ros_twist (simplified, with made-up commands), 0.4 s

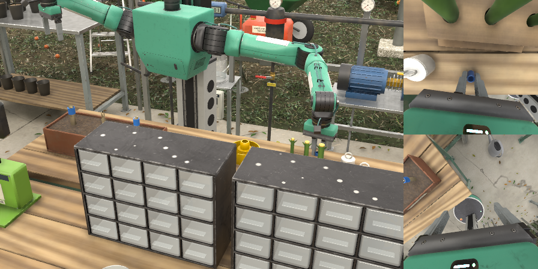R 507 -273 359, -1 0 -100, -26 -96 1, 110. L 295 824 22, 0 0 -100, 3 -100 0, 18. Base. Camera 1763 1314 909, -73 -50 -47, -55 83 -2

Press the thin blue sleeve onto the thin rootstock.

right_twist: {linear: {x: 0.000, y: 0.000, z: 0.000}, angular: {x: 0.00, y: 0.00, z: 0.00}}
right_gripper: {position: 0.110}
left_twist: {linear: {x: 0.001, y: -0.001, z: 0.034}, angular: {x: -0.01, y: 0.00, z: 0.00}}
left_gripper: {position: 0.000}
cmd_vel: {linear: {x: 0.000, y: 0.000}, angular: {z: 0.000}}
